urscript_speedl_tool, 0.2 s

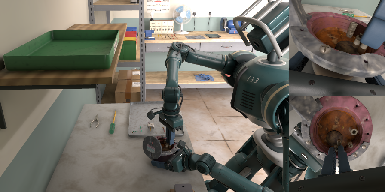R 103 604 935, 1 100 0, -47 1 88, 7. L 70 679 926, -74 29 61, 64 -2 77, 99. Base. Camera 703, 0 39 92, 100 1 0

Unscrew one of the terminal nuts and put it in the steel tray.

speedl(in_tool([-0.003, -0.004, -0.001, -0.01, 0.04, 0.62]), a=5) # right
rq_move(202) # right
speedl(in_tool([0.000, 0.000, 0.000, 0.00, 0.00, 0.00]), a=5) # left
rq_move(49) # left
set_base([0.000, 0.000, 0.00])
